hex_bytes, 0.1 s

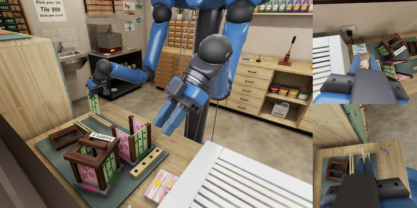R -366 410 841, -52 80 29, 55 5 84, 6. L 18 252 335, -55 76 -33, -52 -1 85, 28. Base. Camera 590, 0 49 87, 100 0 0

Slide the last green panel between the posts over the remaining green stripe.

78578F6D58C57FC6E4FEE800800800800800800B2A800800800
